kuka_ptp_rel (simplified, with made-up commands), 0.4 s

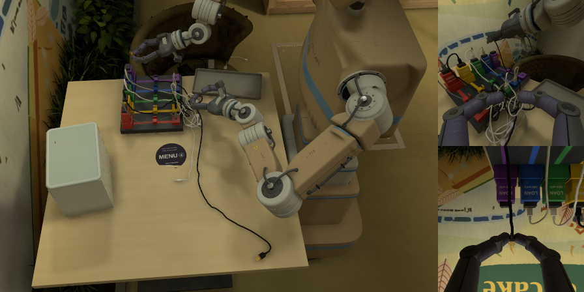R joints 102 17 -119 87 -31 -53 57, 660 -149 162, 93 2 -37, -1 100 3, 4, tips 0 -9 145, 0 11 145. L joints 63 36 -92 120 6 -38 155, 451 -3 133, 63 -71 -31, -75 -66 0, 18, tips 0 17 130, 0 -17 131. Torso joints 400. Base. Camera 429 899 1124, -3 -57 -82, -100 4 1

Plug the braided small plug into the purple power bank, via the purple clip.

R: PTP_REL {A1 0.82, A2 0.25, A3 0.98, A4 -0.11, A5 -0.90, A6 0.46, A7 -0.32}
R: GRIP(0.0)
